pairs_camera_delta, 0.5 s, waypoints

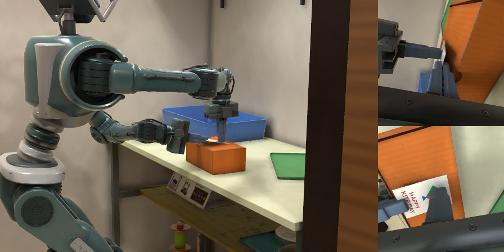R 111 41 1923, 2 98 20, 91 -10 41, 0. L 49 45 1895, 89 12 44, -18 98 10, 0. Base. Camera 1231, 0 -98 -18

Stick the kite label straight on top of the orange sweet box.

R: position x=+0 y=+9 z=+1 rotation rx=+0.1 ry=+0.1 rz=+0.0 | L: position x=+0 y=+0 z=+0 grip=+1 | base forward=+0 left=+0 turn_left=+0.0
